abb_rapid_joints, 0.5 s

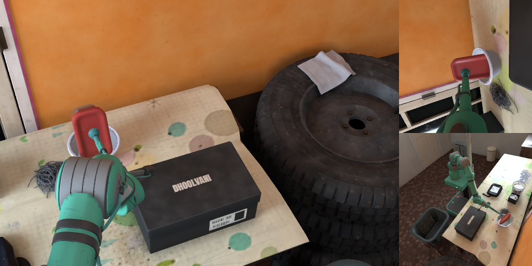R joints -63 36 35 81 129 57 -89, 307 766 131, 0 96 -29, 0 -29 -96, 40. Torso joints 539. Camera 129 -329 1356, 28 60 -75, 92 -39 3
MoveAbsJ [-62.6,35.6,35.4,80.8,129.3,56.8,-88.6], vmax, fine, tool0;
g_MoveTo 40.0;
Set_torso [539.0];

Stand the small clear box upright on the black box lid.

MoveAbsJ [-64.2,40.1,33.3,75.8,131.6,53.4,-86.7], vmax, fine, tool0;
